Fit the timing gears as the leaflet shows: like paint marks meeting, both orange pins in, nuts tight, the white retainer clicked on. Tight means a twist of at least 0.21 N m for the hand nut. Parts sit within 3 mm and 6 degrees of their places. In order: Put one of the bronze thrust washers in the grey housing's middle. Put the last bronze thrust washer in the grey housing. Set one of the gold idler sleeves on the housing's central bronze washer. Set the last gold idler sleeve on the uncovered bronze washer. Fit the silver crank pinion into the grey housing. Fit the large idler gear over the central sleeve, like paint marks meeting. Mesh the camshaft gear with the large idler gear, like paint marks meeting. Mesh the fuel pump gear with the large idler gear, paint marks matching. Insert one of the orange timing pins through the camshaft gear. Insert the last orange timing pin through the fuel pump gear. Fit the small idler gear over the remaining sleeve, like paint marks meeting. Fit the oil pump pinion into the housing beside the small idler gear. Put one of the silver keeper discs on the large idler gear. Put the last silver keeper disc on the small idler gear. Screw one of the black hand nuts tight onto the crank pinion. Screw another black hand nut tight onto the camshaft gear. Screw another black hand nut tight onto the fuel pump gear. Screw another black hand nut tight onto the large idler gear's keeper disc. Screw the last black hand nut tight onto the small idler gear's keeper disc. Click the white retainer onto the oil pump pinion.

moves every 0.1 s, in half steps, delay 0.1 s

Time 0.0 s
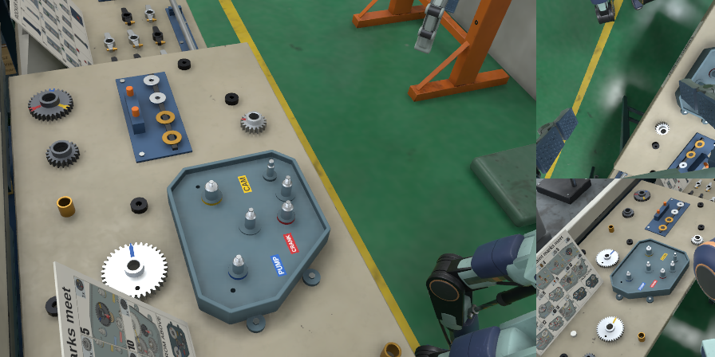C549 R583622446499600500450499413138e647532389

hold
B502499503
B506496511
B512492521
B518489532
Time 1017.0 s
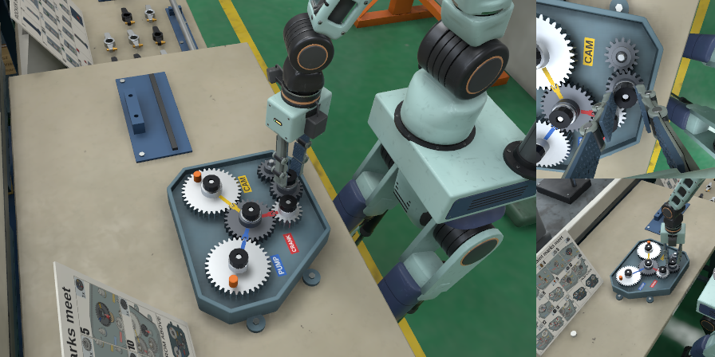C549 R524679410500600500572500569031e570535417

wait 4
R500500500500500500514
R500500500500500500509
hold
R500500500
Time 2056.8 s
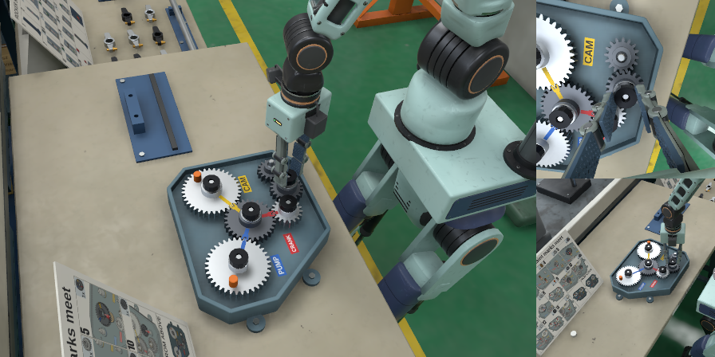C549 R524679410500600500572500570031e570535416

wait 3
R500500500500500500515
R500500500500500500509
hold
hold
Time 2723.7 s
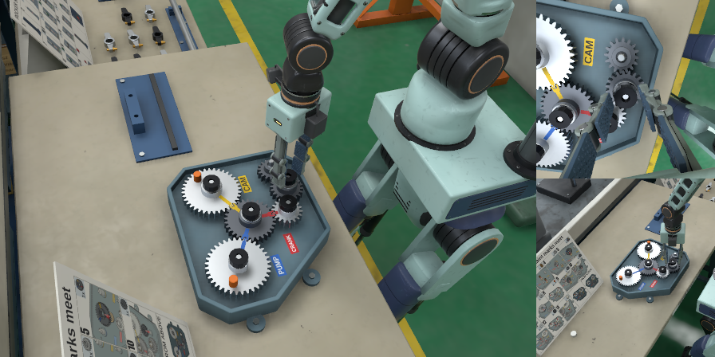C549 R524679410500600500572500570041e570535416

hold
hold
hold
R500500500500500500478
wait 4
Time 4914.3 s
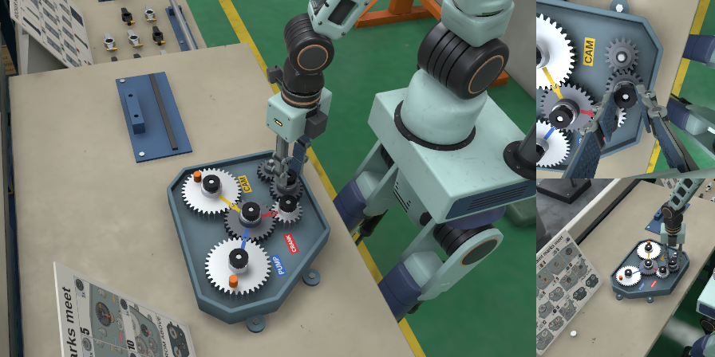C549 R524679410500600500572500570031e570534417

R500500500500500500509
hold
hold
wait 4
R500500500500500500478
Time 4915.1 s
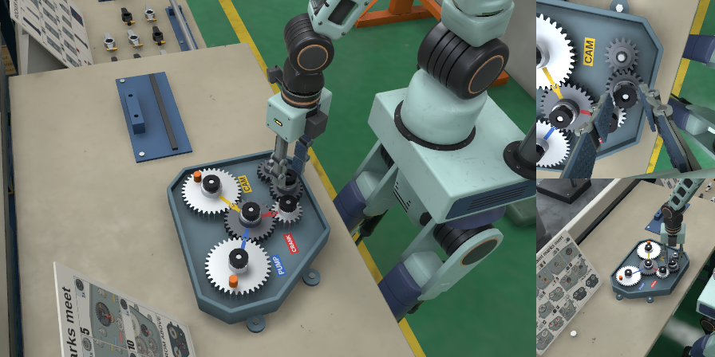C549 R524679410500600500572500570041e570534417

hold
hold
hold
hold
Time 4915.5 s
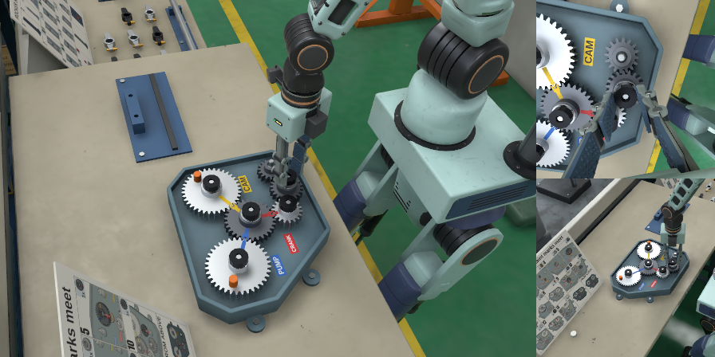C549 R524679410500600500572500570032e570534417

hold
hold
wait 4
R500500500500500500514
R500500500500500500509
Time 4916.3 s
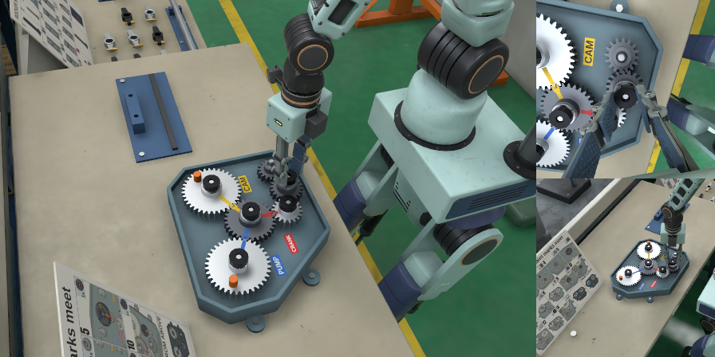C549 R524679410500600500572500570031e570534417

hold
hold
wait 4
R500500500500500500478
hold
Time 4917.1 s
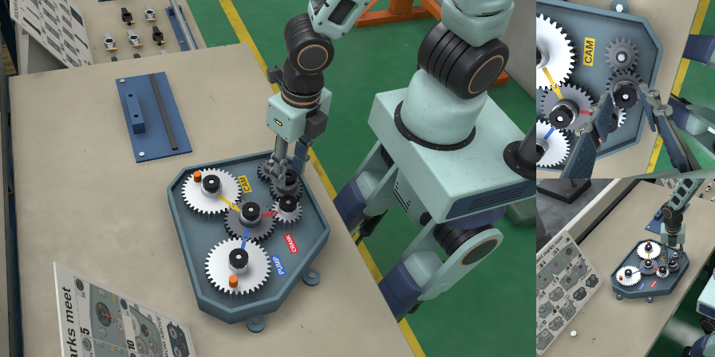C549 R524679410500600500572500570041e570534417

hold
hold
hold
hold
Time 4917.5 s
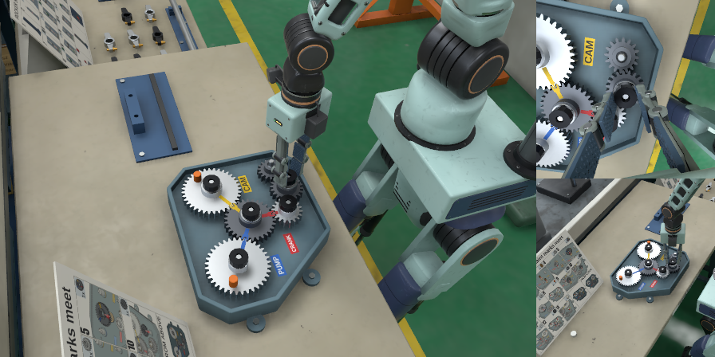C549 R524679410500600500572500570032e570534417

hold
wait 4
R500500500500500500514
R500500500500500500509
hold
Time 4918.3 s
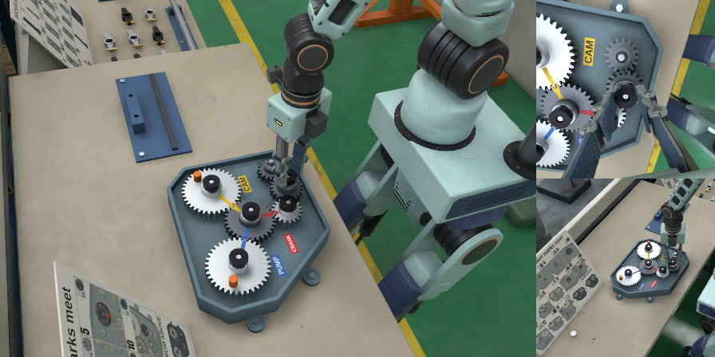C549 R524679410500600500572500570034e570534417

hold
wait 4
R500500500500500500478
hold
hold
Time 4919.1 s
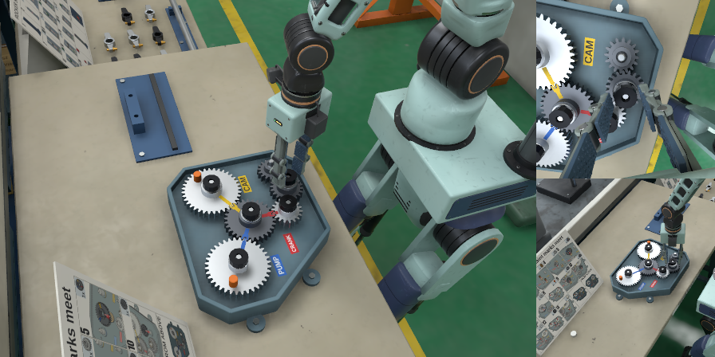C549 R524679410500600500572500570040e570534417

hold
hold
hold
hold
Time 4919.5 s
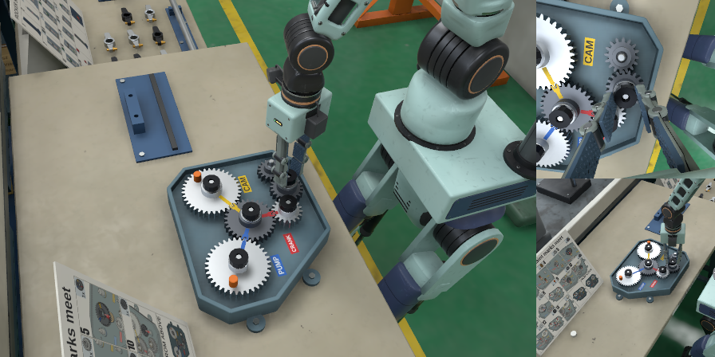C549 R524679410500600500572500570031e570534417

hold
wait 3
R500500500500500500514
R500500500500500500509
hold
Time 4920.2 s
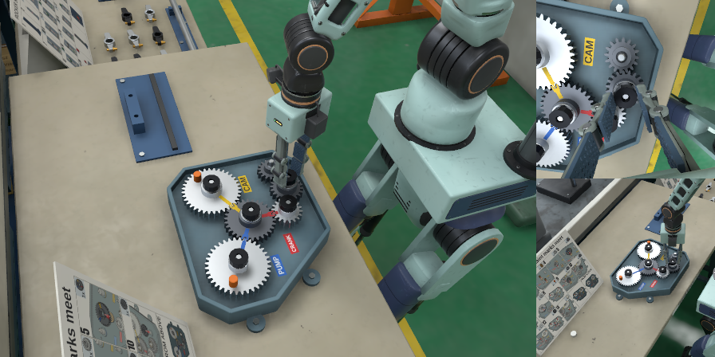C549 R524679410500600500572500570038e570534417

hold
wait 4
R500500500500500500478
hold
hold
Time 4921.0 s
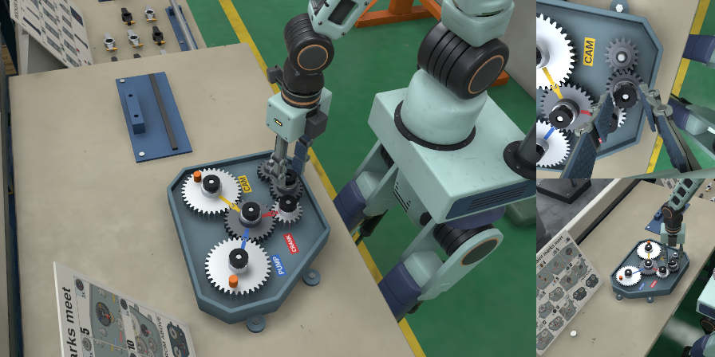C549 R524679410500600500572500570039e570534417

hold
hold
hold
hold
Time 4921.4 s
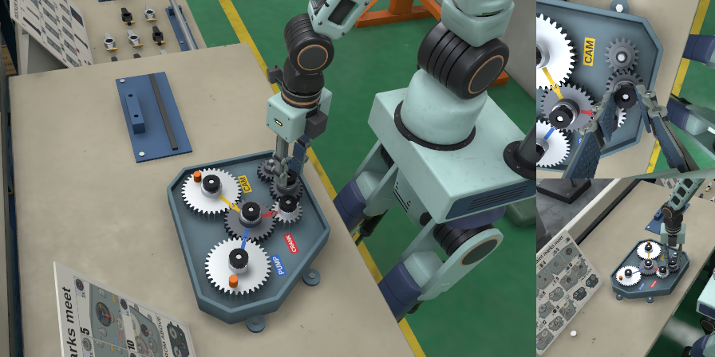C549 R524679410500600500572500570031e570534417

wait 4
R500500500500500500515
R500500500500500500509
hold
hold
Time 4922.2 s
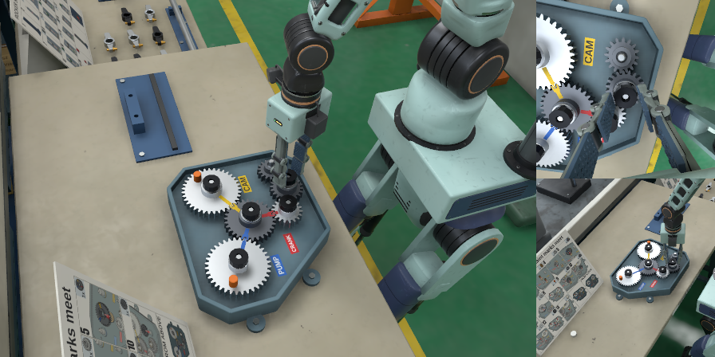C549 R524679410500600500572500570041e570534417

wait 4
R500500500500500500478
hold
hold
hold
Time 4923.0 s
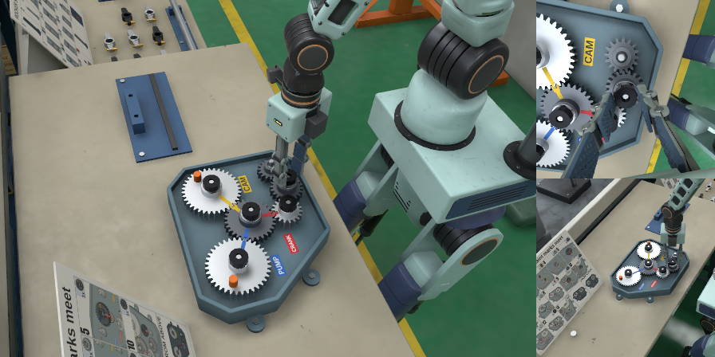C549 R524679410500600500572500570032e570534417

hold
hold
hold
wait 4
R500500500500500500514
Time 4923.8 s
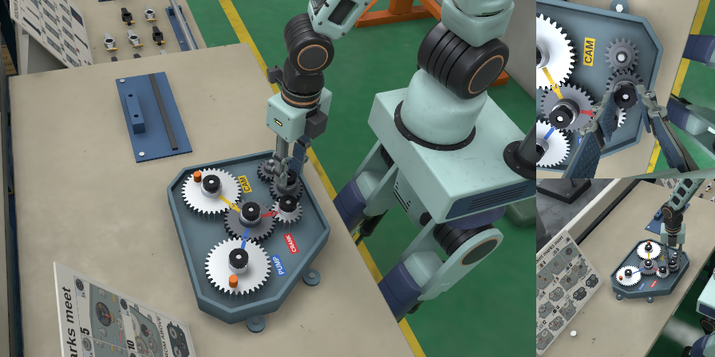C549 R524679410500600500572500570031e570534417

R500500500500500500509
hold
hold
hold
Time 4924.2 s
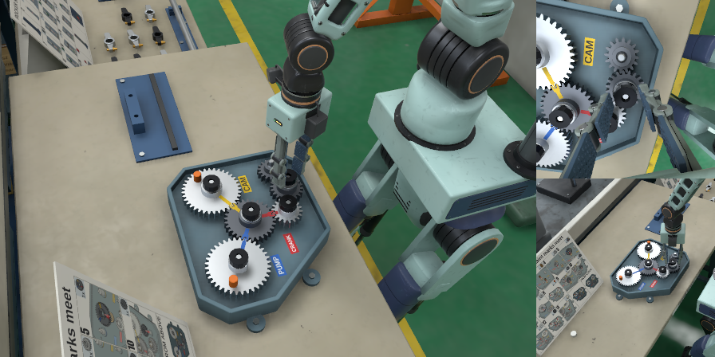C549 R524679410500600500572500570041e570534417

hold
hold
hold
R500500500500500500478
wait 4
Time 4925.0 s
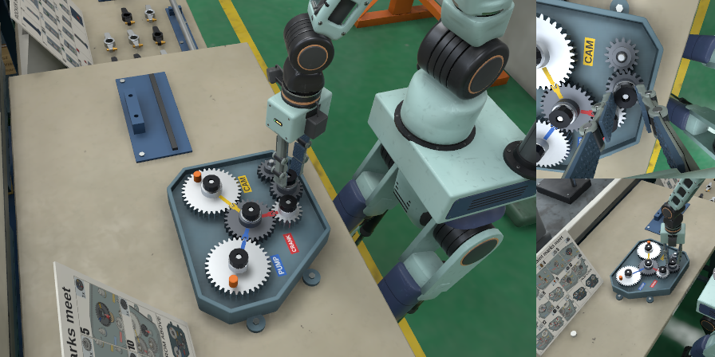C549 R524679410500600500572500570032e570534417

hold
hold
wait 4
R500500500500500500515
R500500500500500500509
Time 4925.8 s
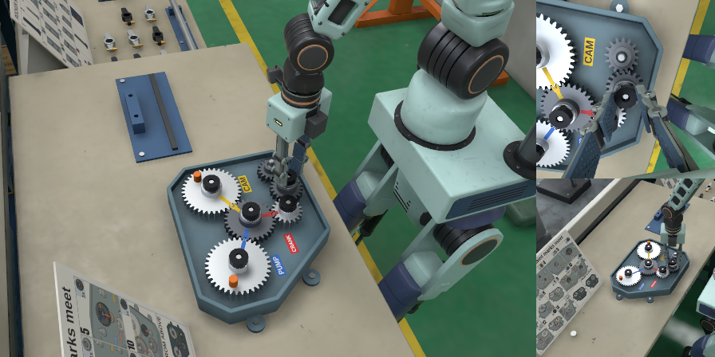C549 R524679410500600500572500570031e570534417

hold
hold
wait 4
R500500500500500500478
hold
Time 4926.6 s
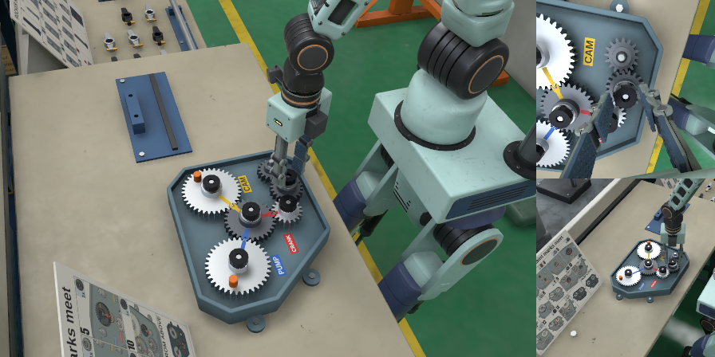C549 R524679410500600500572500570041e570534417

hold
hold
hold
hold
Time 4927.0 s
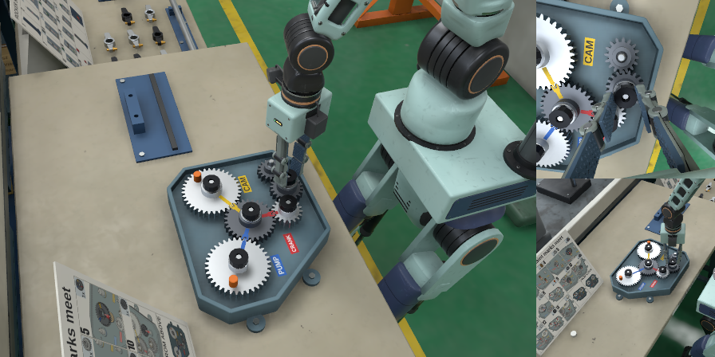C549 R524679410500600500572500570032e570534417

hold
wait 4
R500500500500500500514
R500500500500500500509
hold
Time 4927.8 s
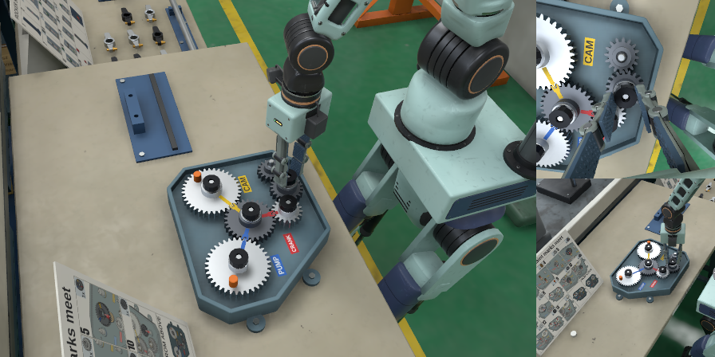C549 R524679410500600500572500570035e570534417

hold
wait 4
R500500500500500500478
hold
hold
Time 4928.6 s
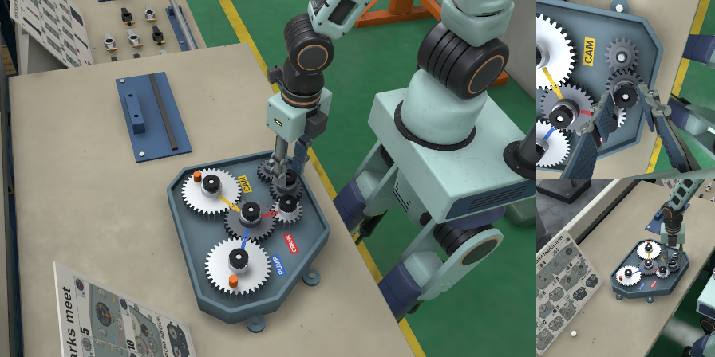C549 R524679410500600500572500570034e570534417

hold
hold
hold
hold
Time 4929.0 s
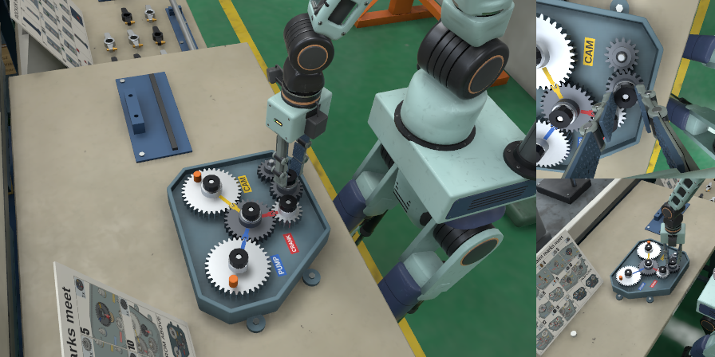C549 R524679410500600500572500570031e570534417

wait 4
R500500500500500500515
R500500500500500500509
hold
hold
hold
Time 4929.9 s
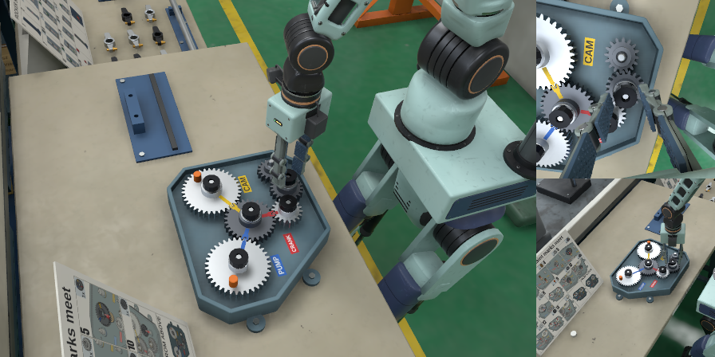C549 R524679410500600500572500570041e570534417

hold
hold
hold
R500500500500500500478
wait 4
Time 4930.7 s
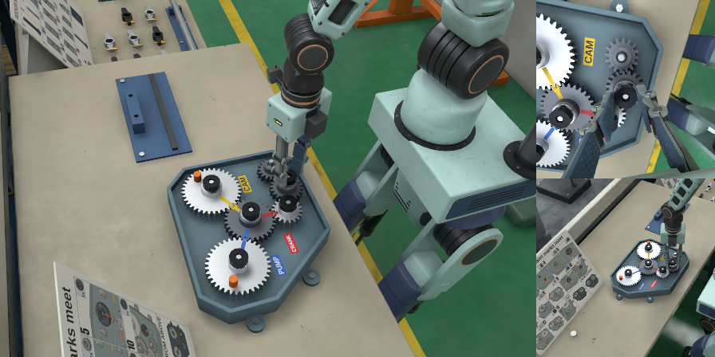C549 R524679410500600500572500570032e570534417

hold
hold
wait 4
R500500500500500500515
R500500500500500500509
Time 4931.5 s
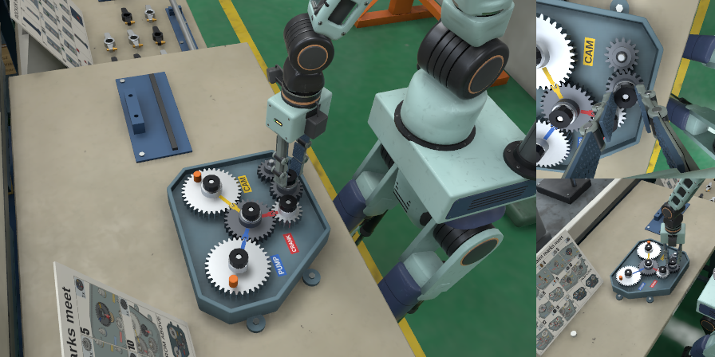C549 R524679410500600500572500570031e570534417

hold
hold
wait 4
R500500500500500500478
hold
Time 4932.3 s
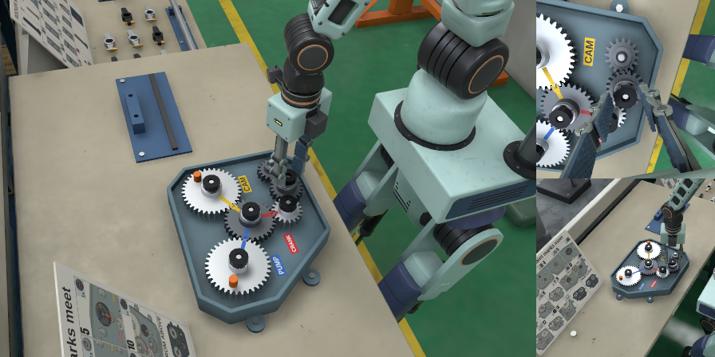C549 R524679410500600500572500570041e570534417

hold
hold
hold
hold
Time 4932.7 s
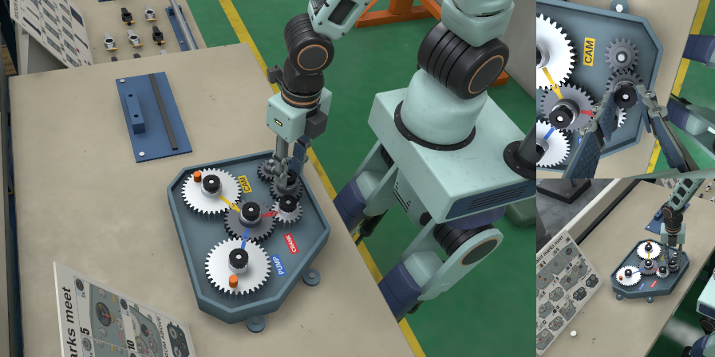C549 R524679410500600500572500570032e570534417

hold
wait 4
R500500500500500500514
R500500500500500500509
hold
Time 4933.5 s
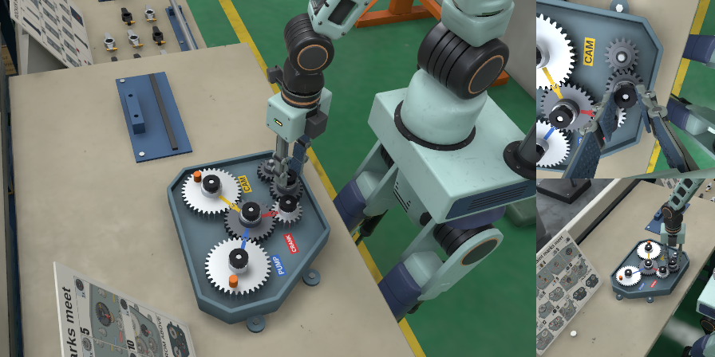C549 R524679410500600500572500570034e570534417

hold
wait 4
R500500500500500500478
hold
hold
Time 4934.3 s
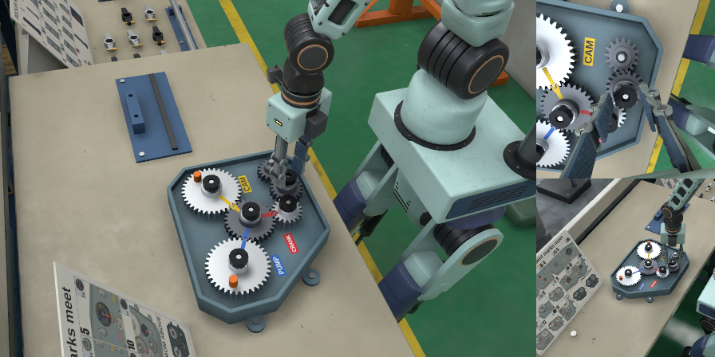C549 R524679410500600500572500570038e570534417

hold
hold
hold
hold
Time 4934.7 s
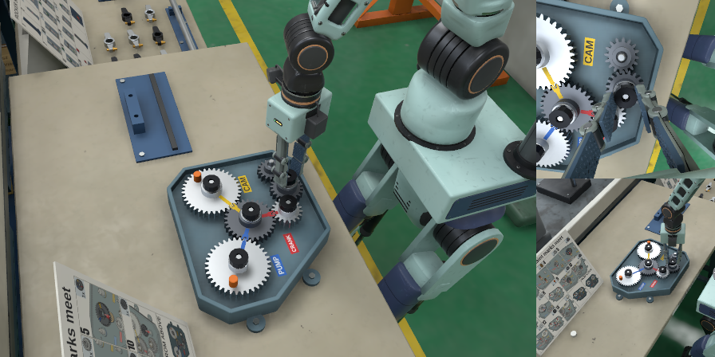C549 R524679410500600500572500570031e570534417

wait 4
R500500500500500500515
R500500500500500500509
hold
hold
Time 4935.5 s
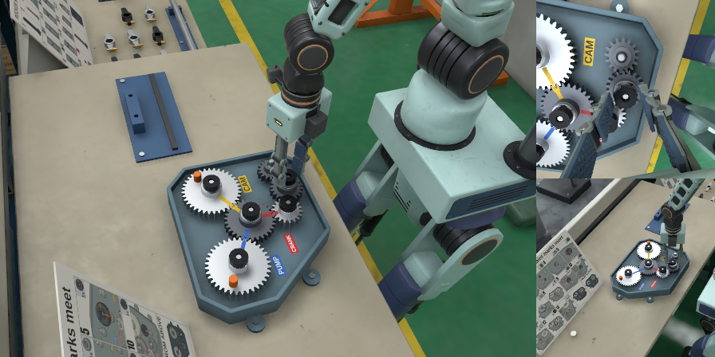C549 R524679410500600500572500570041e570534417

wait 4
R500500500500500500478
hold
hold
hold
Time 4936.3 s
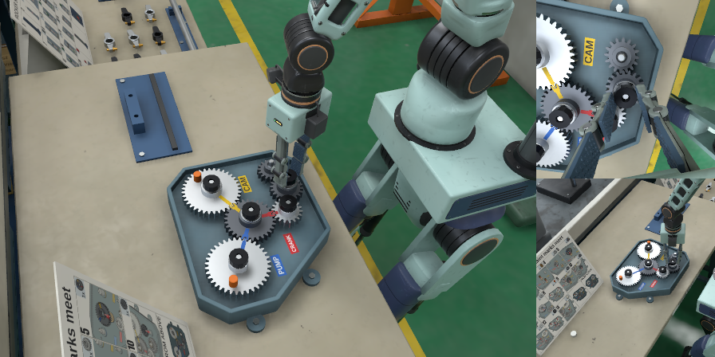C549 R524679410500600500572500570032e570534417

hold
hold
hold
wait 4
R500500500500500500515
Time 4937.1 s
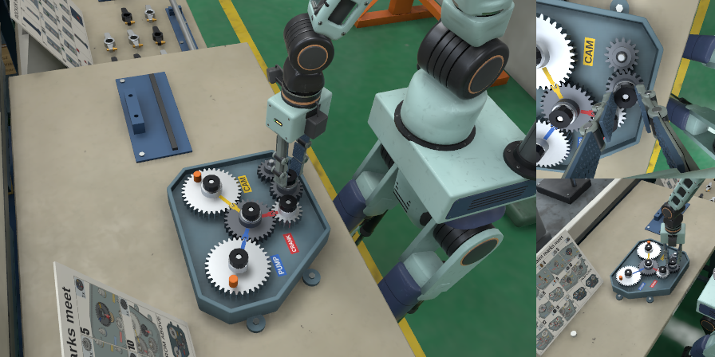C549 R524679410500600500572500570031e570534417

R500500500500500500509
hold
hold
hold
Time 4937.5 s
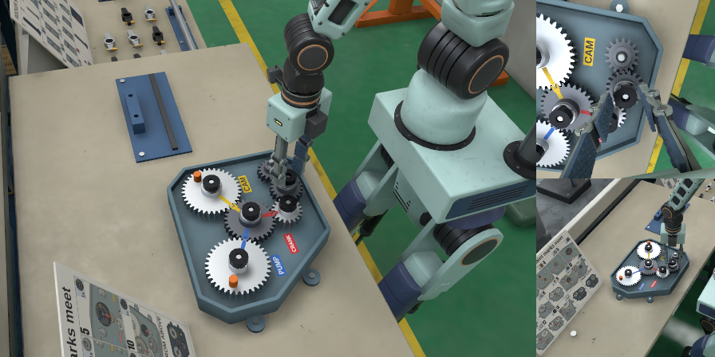C549 R524679410500600500572500570041e570534417

hold
hold
hold
R500500500500500500478
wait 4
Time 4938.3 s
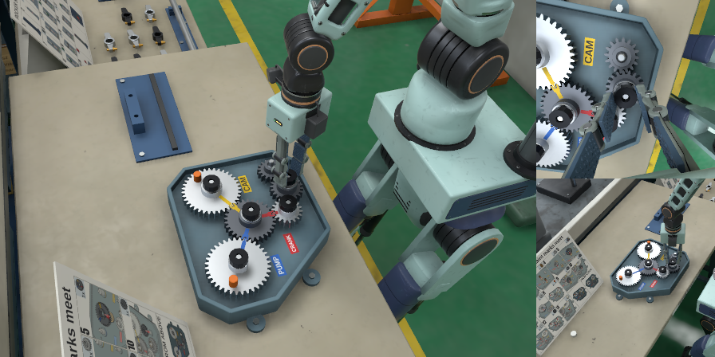C549 R524679410500600500572500570032e570534417

hold
hold
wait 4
R500500500500500500515
R500500500500500500509
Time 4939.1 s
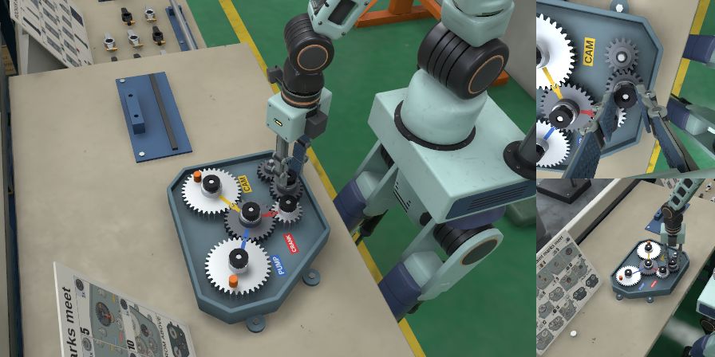C549 R524679410500600500572500570031e570534417

hold
hold
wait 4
R500500500500500500478
hold
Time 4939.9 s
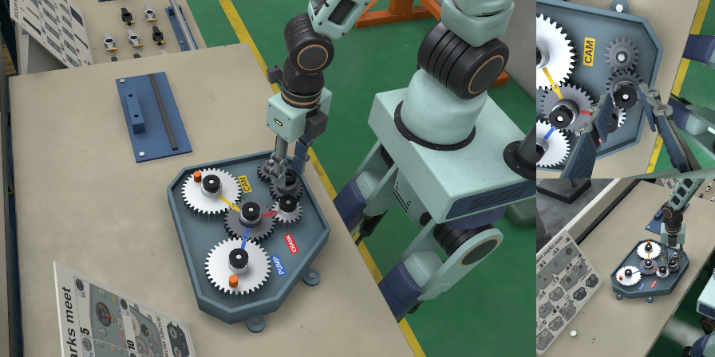C549 R524679410500600500572500570040e570534417

hold
hold
hold
hold
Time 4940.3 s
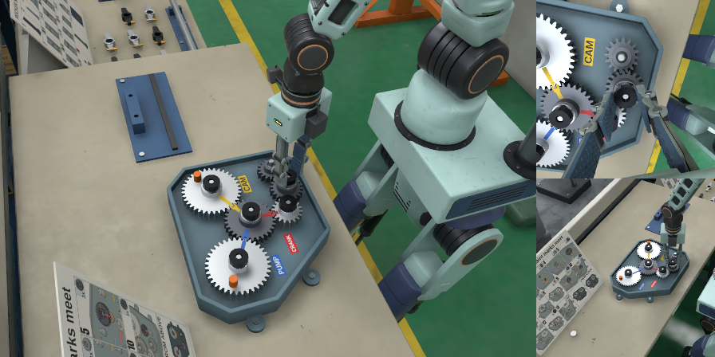C549 R524679410500600500572500570032e570534417

hold
hold
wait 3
R500500500500500500515
R500500500500500500509
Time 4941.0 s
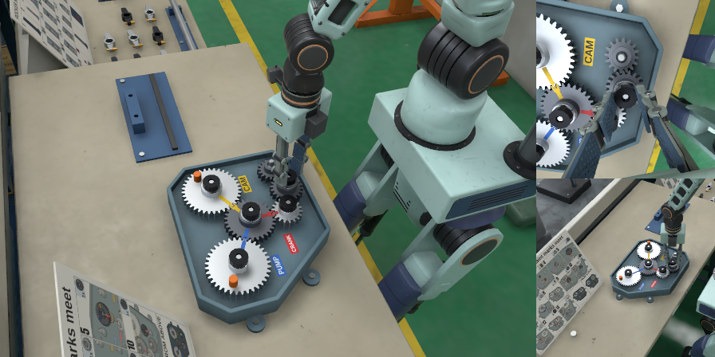C549 R524679410500600500572500570032e570534417

hold
hold
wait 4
R500500500500500500478
hold
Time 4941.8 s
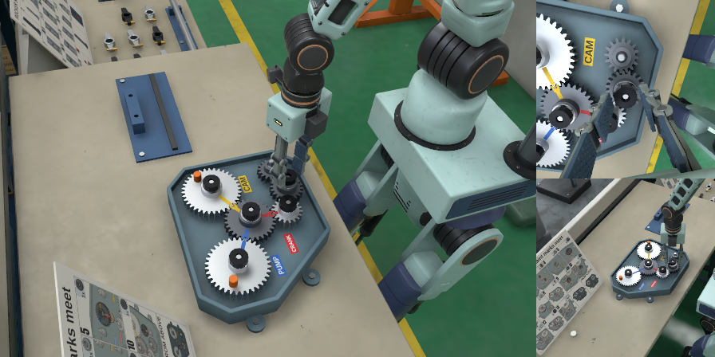C549 R524679410500600500572500570040e570534417

hold
hold
hold
hold
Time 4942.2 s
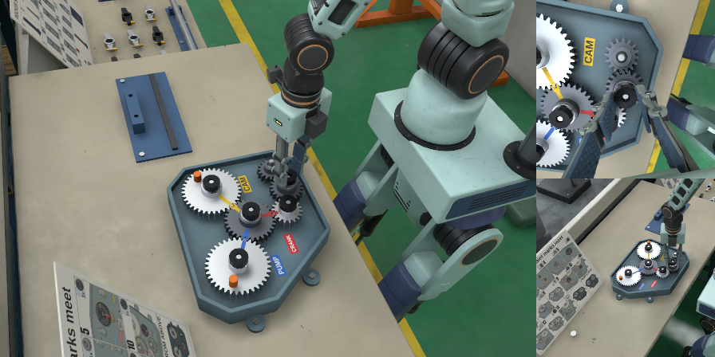C549 R524679410500600500572500570032e570534417

hold
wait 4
R500500500500500500515
R500500500500500500509
hold
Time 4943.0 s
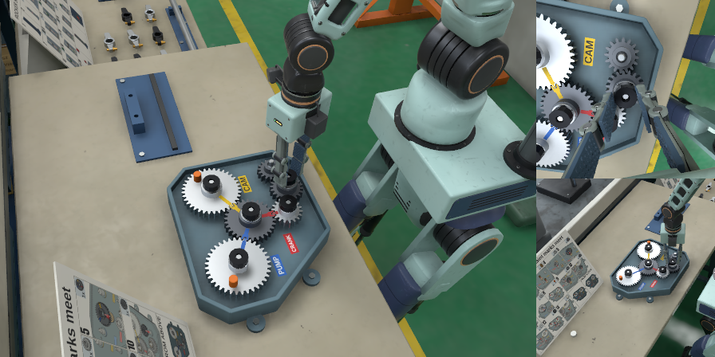C549 R524679410500600500572500570036e570534417

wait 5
R500500500500500500478
hold
hold
hold
